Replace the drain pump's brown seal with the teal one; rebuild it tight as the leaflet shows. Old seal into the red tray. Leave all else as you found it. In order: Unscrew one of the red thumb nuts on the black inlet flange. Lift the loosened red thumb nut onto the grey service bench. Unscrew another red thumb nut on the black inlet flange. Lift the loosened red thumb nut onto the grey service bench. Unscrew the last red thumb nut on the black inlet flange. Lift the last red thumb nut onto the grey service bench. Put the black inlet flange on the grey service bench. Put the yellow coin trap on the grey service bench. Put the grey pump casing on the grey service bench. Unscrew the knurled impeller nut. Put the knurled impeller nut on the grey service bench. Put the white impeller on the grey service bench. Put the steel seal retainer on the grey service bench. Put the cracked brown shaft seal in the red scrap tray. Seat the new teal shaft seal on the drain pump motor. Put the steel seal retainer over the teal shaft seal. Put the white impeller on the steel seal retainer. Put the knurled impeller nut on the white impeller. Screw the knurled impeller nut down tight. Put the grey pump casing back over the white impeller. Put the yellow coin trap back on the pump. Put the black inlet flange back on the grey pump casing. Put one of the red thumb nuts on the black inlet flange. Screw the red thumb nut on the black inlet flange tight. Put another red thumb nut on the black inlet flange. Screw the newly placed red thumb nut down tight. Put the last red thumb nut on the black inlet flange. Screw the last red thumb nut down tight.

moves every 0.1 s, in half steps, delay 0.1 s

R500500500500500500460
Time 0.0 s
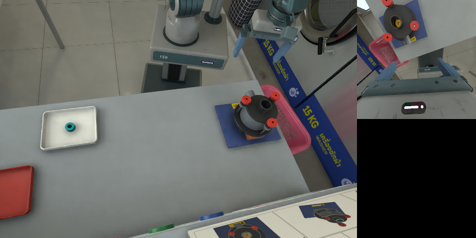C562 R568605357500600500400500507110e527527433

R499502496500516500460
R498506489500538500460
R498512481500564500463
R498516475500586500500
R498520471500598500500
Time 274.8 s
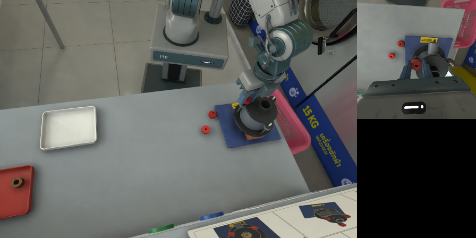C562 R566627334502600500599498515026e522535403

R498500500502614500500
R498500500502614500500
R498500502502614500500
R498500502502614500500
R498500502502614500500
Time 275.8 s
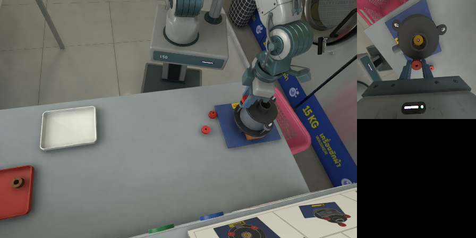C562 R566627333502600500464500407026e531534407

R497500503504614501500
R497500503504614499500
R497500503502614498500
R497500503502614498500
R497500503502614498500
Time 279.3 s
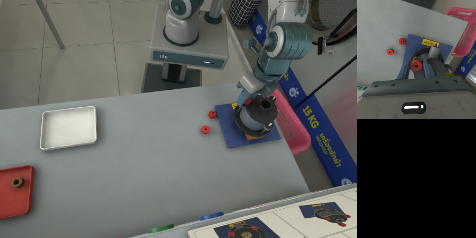C562 R566627334501600500573499568035e553536415

R500498500498386498500
R500500500498386500500
R500500500498386500500
R500500500500386500500
R498498500500386500500
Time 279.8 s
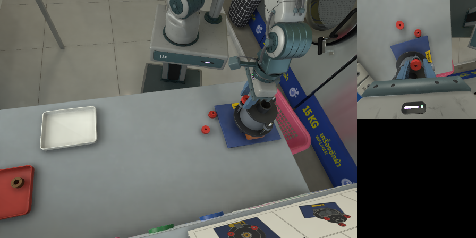C562 R566627334501600500478500597035e547534413

R500500500498386500500
R500500500498386500500
R500500500500386500500
R500500500500386500500
R500500500498386500500e490500498
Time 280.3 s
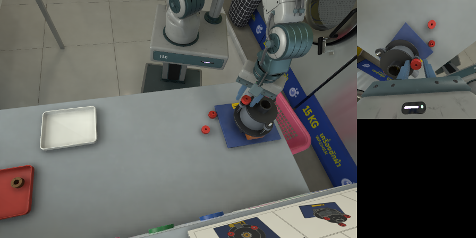C562 R566627334501600501408501539035e543534411

R500498500498386498500
R500498500500386500500
R498500500498386500500
R500500500498386500500
R500500500498386500500
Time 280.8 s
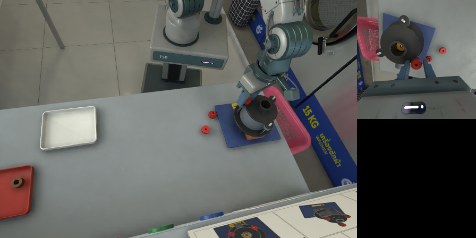C562 R566627334502600500420501440035e540534410

R500500500500386500500
R500500500500386500500
R500500500498386500500
R500500500498386500500
R500500500498386500500
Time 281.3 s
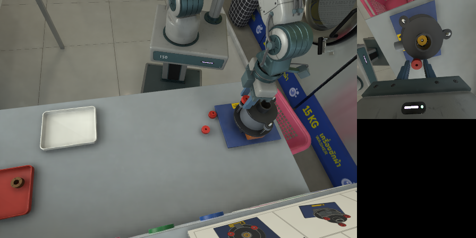C562 R566627334501600500522500402035e536533409

R500500500498386500500
R500500502498386500500e494500499
R498500500498386500500
R500500500498386500500
R500500500500386500500
